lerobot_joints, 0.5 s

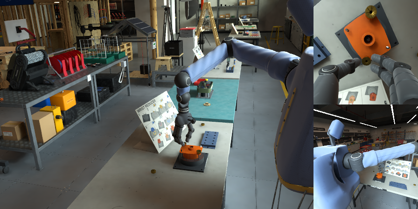R joints 102 54 -116 119 -73 -1 97, 637 -328 111, 0 0 -100, 55 83 0, 26, tips 0 -25 177, 15 23 178, -15 23 178. Torso joints 771. Base. Camera 282 1134 871, 31 -89 -33, -95 -31 -5
{"j1.pos": 102.4, "j2.pos": 54.2, "j3.pos": -115.5, "j4.pos": 119.4, "j5.pos": -73.4, "j6.pos": -1.4, "j7.pos": 96.9, "grip.pos": 17, "thumb_x.pos": 0.0, "thumb_y.pos": -25.2, "thumb_z.pos": 176.6, "index_x.pos": 15.2, "index_y.pos": 23.4, "index_z.pos": 178.0, "middle_x.pos": -15.2, "middle_y.pos": 23.4, "middle_z.pos": 177.9, "t1.pos": 771.3, "forward.pos": 0.0, "left.pos": 0.0, "turn_left.pos": 0.0}

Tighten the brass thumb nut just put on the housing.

{"j1.pos": 104.4, "j2.pos": 53.4, "j3.pos": -118.6, "j4.pos": 119.1, "j5.pos": -71.4, "j6.pos": -0.7, "j7.pos": 43.4, "grip.pos": 17, "thumb_x.pos": 0.0, "thumb_y.pos": -25.0, "thumb_z.pos": 176.5, "index_x.pos": 15.2, "index_y.pos": 23.6, "index_z.pos": 177.9, "middle_x.pos": -15.2, "middle_y.pos": 22.9, "middle_z.pos": 177.8, "t1.pos": 772.2, "forward.pos": 0.0, "left.pos": 0.0, "turn_left.pos": 0.0}
